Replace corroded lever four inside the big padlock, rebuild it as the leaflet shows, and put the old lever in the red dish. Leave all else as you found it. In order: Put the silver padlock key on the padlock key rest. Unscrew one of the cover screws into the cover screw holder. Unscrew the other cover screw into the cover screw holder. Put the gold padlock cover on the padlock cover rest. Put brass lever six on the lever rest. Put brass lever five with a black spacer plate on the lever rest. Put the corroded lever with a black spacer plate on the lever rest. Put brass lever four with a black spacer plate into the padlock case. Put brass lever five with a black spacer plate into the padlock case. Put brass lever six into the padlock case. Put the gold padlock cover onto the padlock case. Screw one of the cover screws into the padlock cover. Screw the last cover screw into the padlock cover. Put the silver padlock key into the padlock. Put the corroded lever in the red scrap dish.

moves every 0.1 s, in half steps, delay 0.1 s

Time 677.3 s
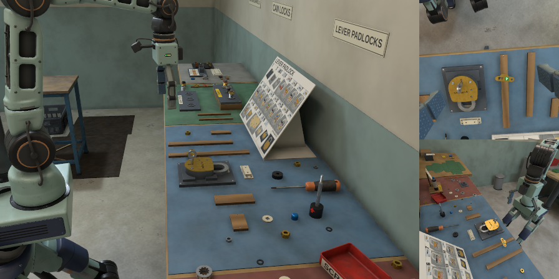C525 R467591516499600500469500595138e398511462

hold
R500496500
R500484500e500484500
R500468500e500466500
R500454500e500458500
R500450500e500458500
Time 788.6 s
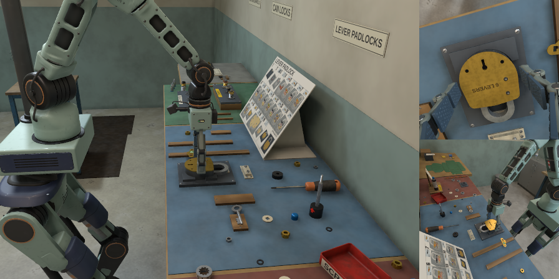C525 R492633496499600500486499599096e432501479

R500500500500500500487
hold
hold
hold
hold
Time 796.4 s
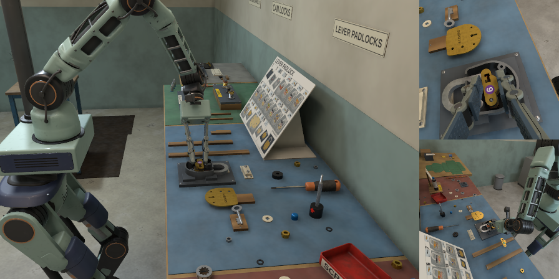C525 R492630499510571430401499485025e449512504

R508482520
R519484543e510512513
R530490568e525530526
R540498587500502500500
R545500598500502500500
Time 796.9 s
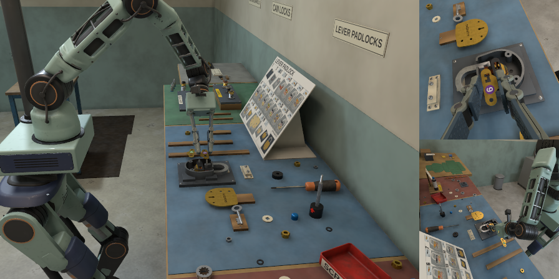C525 R498627513509571430401499486025e453517510

R544502597
R538508588
R533518571501500499500
R522540546
R510556519
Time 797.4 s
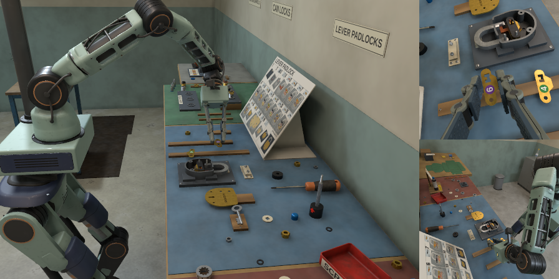C525 R508631534507571430401498488025e460531524

R503548503
R500530500
R500512500
hold
R500502500
hold
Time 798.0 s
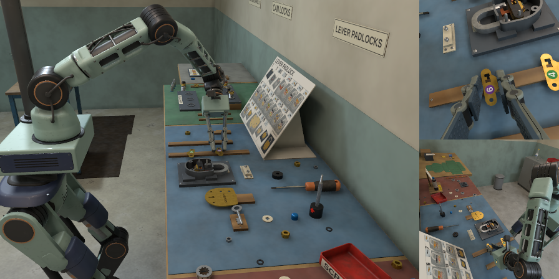C525 R508638534508571430401499487025e462535526

R500502500500500500510
R500502500500500500507
hold
hold
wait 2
R500498500
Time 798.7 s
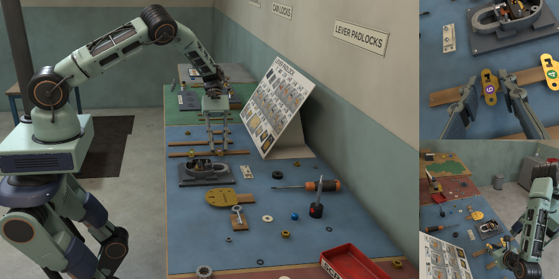C525 R508638534509571430401499487032e462535526

R500488500e502496490
R500462497
R499440493
R492438480
R482452462
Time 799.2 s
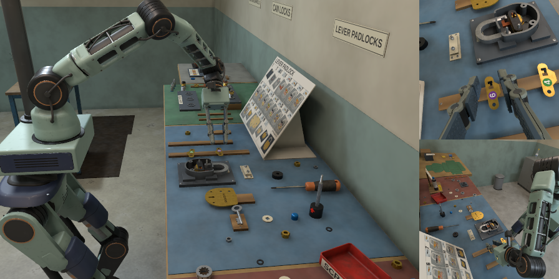C525 R507628533509571430401499487032e459528522

R473474437
R464490420499498501500
R460500410
R460502410e474458447
R463502416e475466452
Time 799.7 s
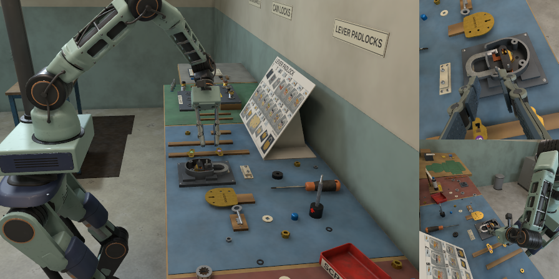C525 R498624511510571430401499485032e451515509

R467506423500500500500
R475514446
R486522472499500501500
R496516487
hold
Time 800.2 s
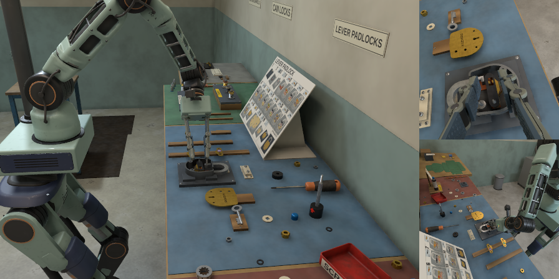C525 R492628498510571430401499485032e448511503

hold
hold
R500516503
R500528503
R501524501
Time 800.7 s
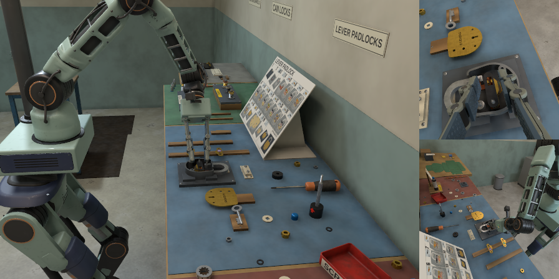C525 R492631499509571430401499485032e450513504

R500514500
R500506500
hold
hold
R499500499500500500486
hold
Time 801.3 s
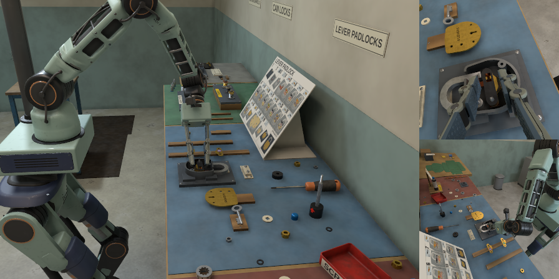C525 R492633499509571430401499485032e451514505

R500500500
hold
hold
hold
hold
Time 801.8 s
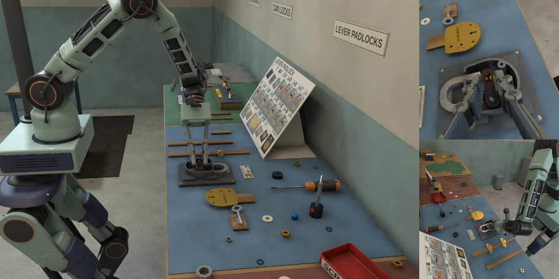C525 R492633499509571430401499485022e451514505

R500492500
R500484500
R500482500
R499482501
R488482517
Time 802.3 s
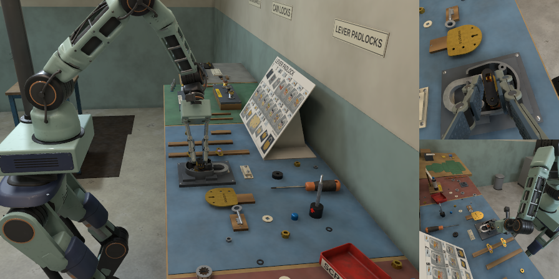C525 R492629499510571430401499485022e449512504

R474482536
R461488560
R448496578500502500500e501506535
R442500587
R444502585499504501500
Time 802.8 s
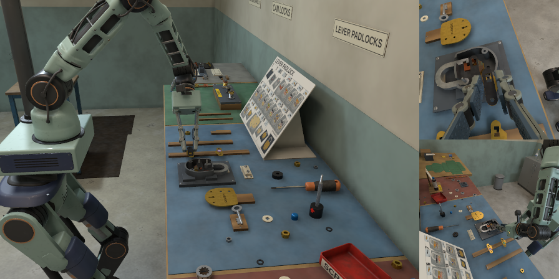C525 R481627516510571430401499485022e447511512

R448510576
R457522562501502501500
R474540539
R491554517
R499548504
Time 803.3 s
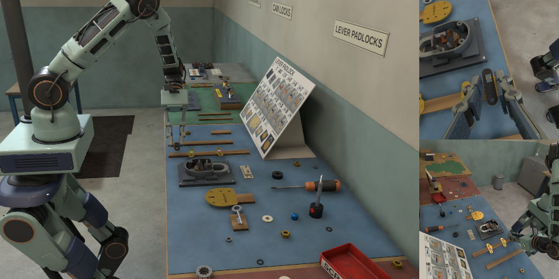C525 R471635530508570429401498487022e451519523

R500528500
R500510500
R500504500
hold
hold
R500504500501500501510
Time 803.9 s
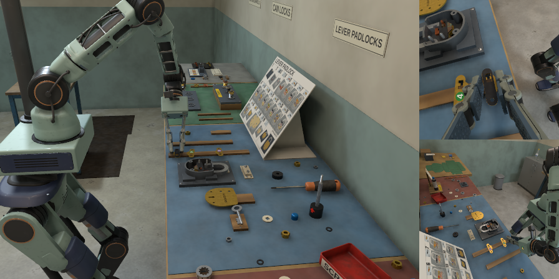C525 R471638530508570429401499487022e452521525

hold
hold
hold
hold
hold
R500500500
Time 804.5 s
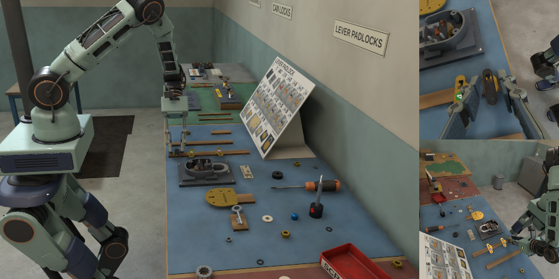C525 R471638530508570430401499487031e452521524

R500490500e499496490
R501464499e489478483
R503440494e476462478
R509438483e472460471
R520452466
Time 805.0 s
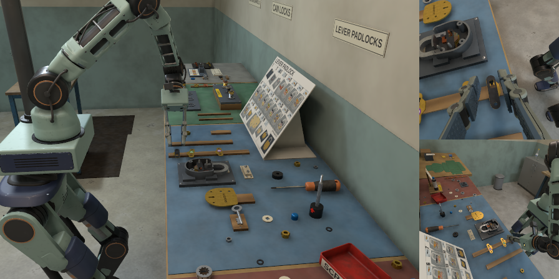C525 R472628528508571430401499487032e448514519

R536474445497498500500
R546490430
R552498422
R554500420
R549502424501498499500
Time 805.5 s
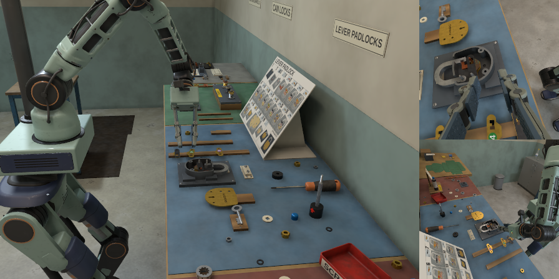C525 R485624509508570430401498487032e446510509

R543506436
R530514454499498499500e513508476
R517522475
R507516490
hold
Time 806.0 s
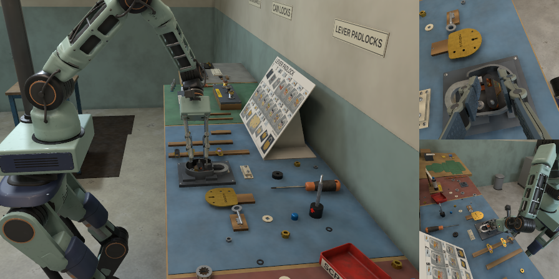C525 R492628498509570430401499485032e449511503

hold
R500516500
R500530500500502500500
R500530500
R500518500
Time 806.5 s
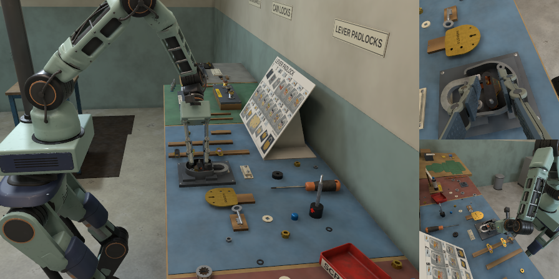C525 R492633498509570429401499486032e451514504

R499508501
hold
R500500500
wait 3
R500500500500500500490
hold
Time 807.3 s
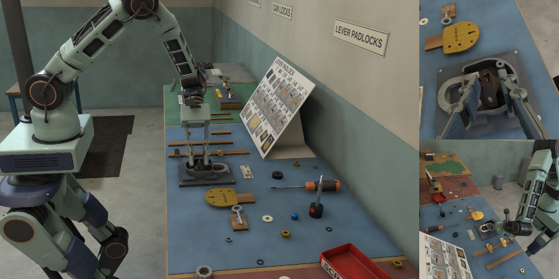C525 R492634498509570430401499486032e452515505

hold
hold
hold
hold
R500494500
R500486500
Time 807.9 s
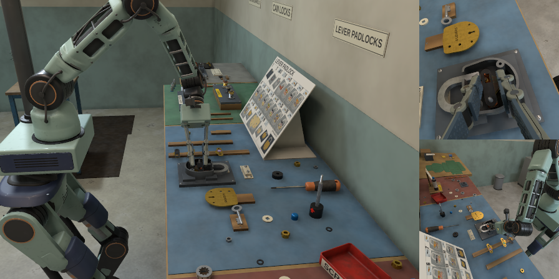C525 R492633498509570430401499486026e452515504

R500480500
R500478500
R501478510
R501480527
R506486552
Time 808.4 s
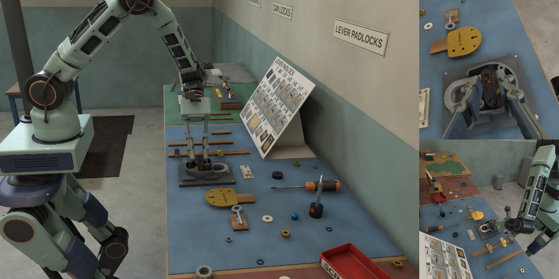C525 R492628501509571430401499486026e449512505

R512494575
R513500591500498500500e521530541
R511500595e521534544
R510506588
R509520569
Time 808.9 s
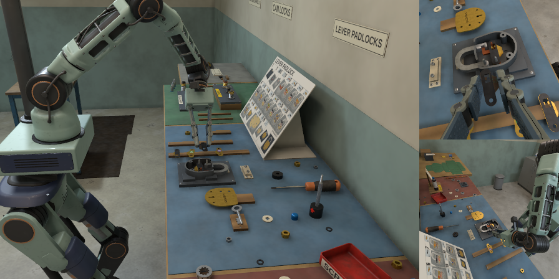C525 R495627525510570430401499485026e454520517

R506536547
R502550523
R500548506
R500534500
R501516499
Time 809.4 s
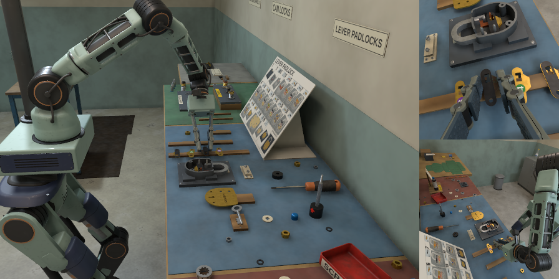C525 R496638531510570429401499485026e458528523

hold
hold
R500502500500500500510
R500502500500500500506
hold
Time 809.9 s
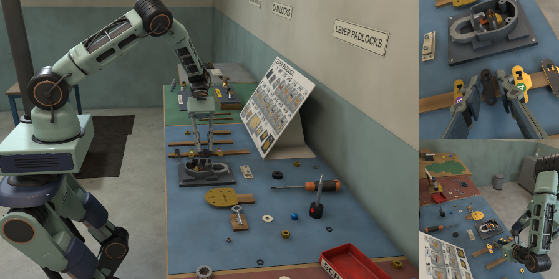C525 R496638531510570429401499485031e458529523

hold
R499500499
R499494499
R499490499
hold
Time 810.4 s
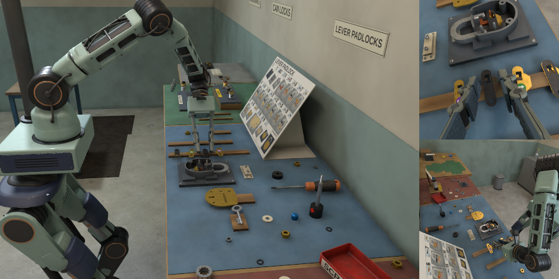C525 R496637531510570430401499485032e458528523

R500498500
hold
hold
R503500514500500508490
R507502527498502513500
R505506523498502510500
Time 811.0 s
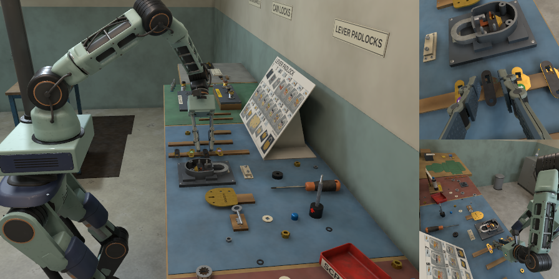C525 R496637533507571429401495485025e459531525

R503508511
hold
R500502500
hold
hold
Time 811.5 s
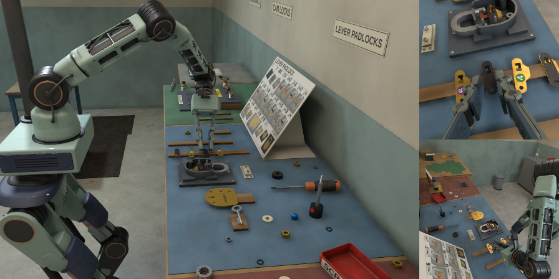C525 R497638535504570429401492486022e460532526

R500502500500500500491
hold
hold
hold
R500498500
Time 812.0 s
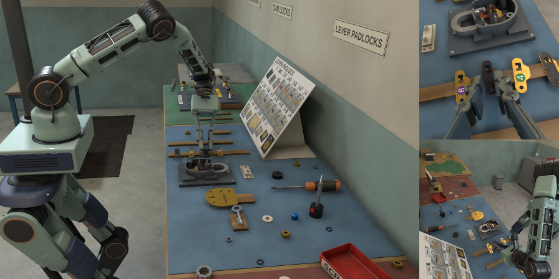C525 R497638535505570429401493486017e460533526

R500492500
R493488498
R482490498e497490491
R473494501
R469498502
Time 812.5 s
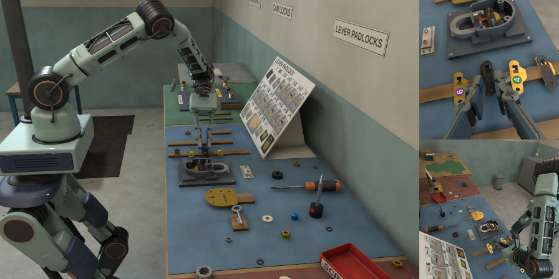C525 R494636535505570429401493486017e459530524

R475498502
R487500501
hold
R500500500
hold
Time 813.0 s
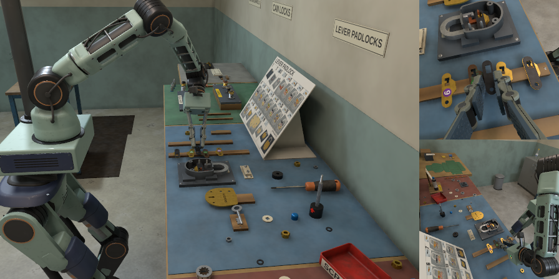C525 R490636535504570429401492486017e458529525

R494500500500506500500
R482500501500516500500
R477502500500520500500
R482504501500516500500
R490506501500510500500
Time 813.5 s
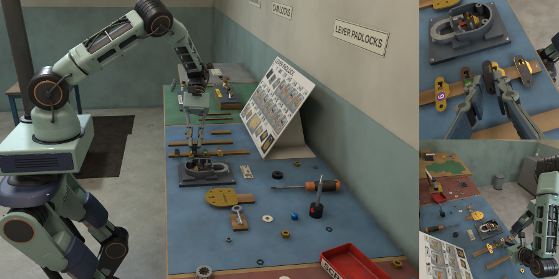C525 R486636535497570429400493497017e459530525

R497508500
R499508499
hold
R500502500
hold
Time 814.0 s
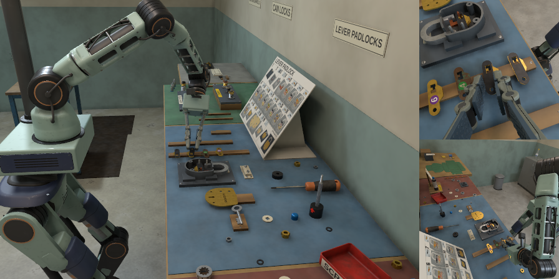C525 R485638536495570429400493500017e459531525

hold
R500500500500500500510
R500500500500500500505
hold
hold
R500496500
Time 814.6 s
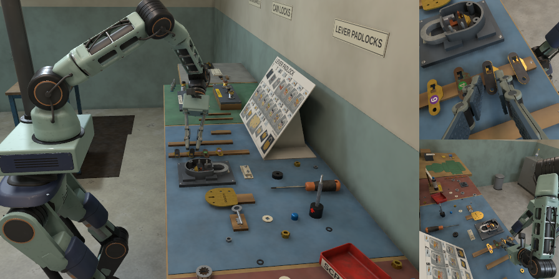C525 R485638536495570429400493500022e459531525

R500490500
R500488500
hold
hold
hold
R495500486500502494510
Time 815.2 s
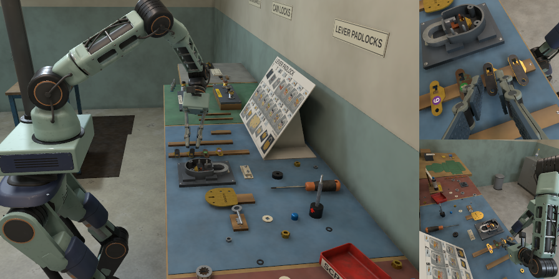C525 R485636536495570429400493500022e459530525

R492500474499504490500
R493502476500502492500
R496508487500500494500
R499510496
R499510499
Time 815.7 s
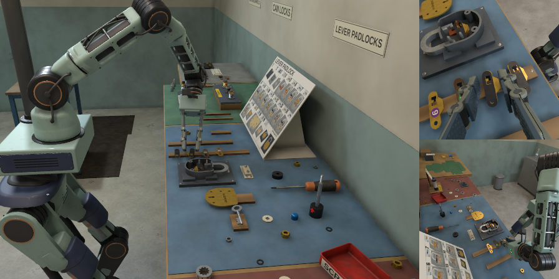C525 R484637531498570429400499501032e457527523

hold
R500502500
hold
hold
R500500500500502500490
hold
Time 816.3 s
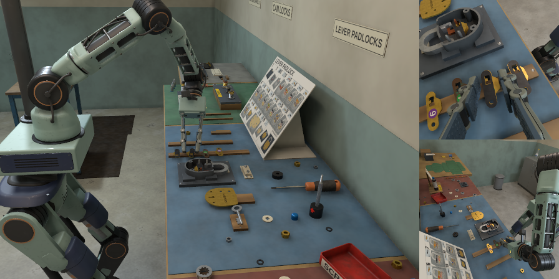C525 R484638531498570429400499501032e458527523

R500500500500500500500
hold
hold
hold
R500490500
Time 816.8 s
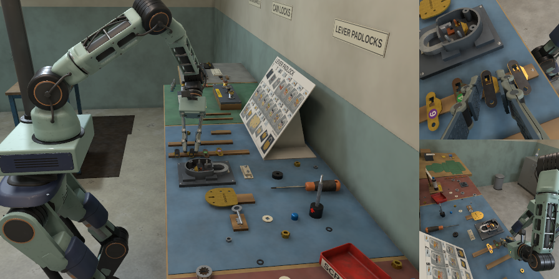C525 R484638531498570429400499502025e458527523

R500472500
R502456490500498500500
R506448472500496500500e482462467
R515458444500492500500
R522480414500486500500
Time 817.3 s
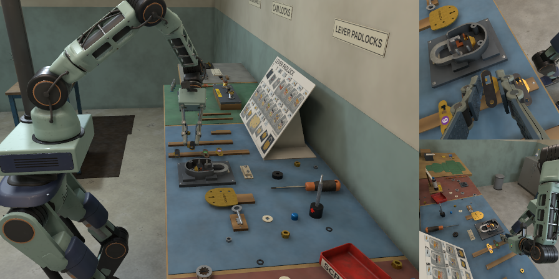C525 R485628524501571429400499498025e453519517

R524496399499484501500
R526500394499482501500
R524504410499484499500
R516510437499488499500e493490465
R509510466e500498477
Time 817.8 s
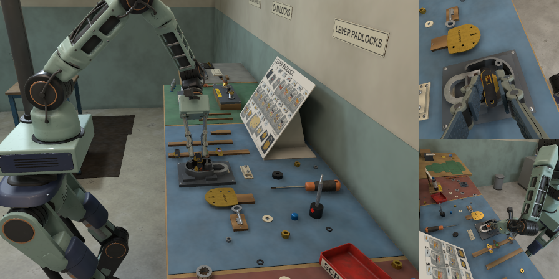C525 R491628500511570430401499484025e449512504

R503506486500498500500
hold
hold
hold
hold
R500496503
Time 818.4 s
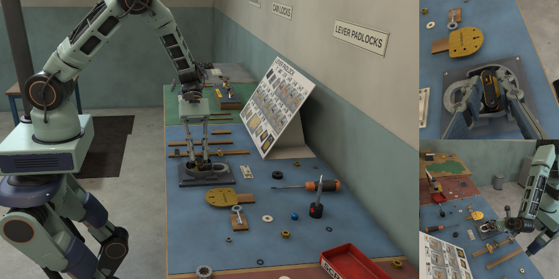C525 R492629498512570430402499483025e449512503

R498486510
R494476523
R487482549
R479492576500502500500
R476498596
